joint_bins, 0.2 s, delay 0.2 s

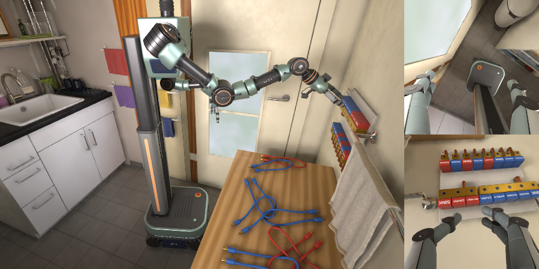R joints 43 -7 73 -16 -62 -73, 798 -210 1204, 81 -12 -57, 20 98 9, 35, tips 0 -27 146, 12 26 147, -12 26 147. L joints -27 6 121 5 -94 107, 273 256 901, 0 0 -100, 25 -97 0, 126, tips 0 75 145, 12 -74 147, -12 -74 147. Torso joints 890. Base. Camera 305 -1057 1523, -8 86 -51, 100 9 -2

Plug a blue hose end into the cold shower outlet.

128 128 127 128 129 128 73 128 128 128 128 128 128 128 128 128 128 127 127 127 129 128 255 128 128 128 128 128 128 128 128 128 129 128 128 128
